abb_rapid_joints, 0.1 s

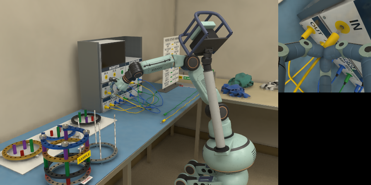R joints -46 14 77 -53 53 131, 579 337 132, 72 -2 -69, 28 -91 32, 1, tips 0 -9 133, 5 3 130, -8 6 133. Torso joints 34. Base. Camera -363 1648 606, 47 -84 -28, -87 -49 0
MoveAbsJ [-45.9,14.4,76.9,-52.9,53.2,131.1], vmax, fine, tool0;
g_MoveTo 0.8;
Set_thumb [0.0,-8.8,133.1];
Set_index [5.0,3.4,130.2];
Set_middle [-8.1,6.4,133.1];
Set_torso [33.6];
Set_base [0.0,0.0,0.0];

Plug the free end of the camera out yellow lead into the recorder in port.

MoveAbsJ [-45.2,15.5,74.6,-51.7,53.3,129.4], vmax, fine, tool0;
g_MoveTo 0.0;
Set_thumb [0.0,0.2,126.1];
Set_index [-3.0,-1.6,124.2];
Set_middle [2.9,-1.6,123.1];
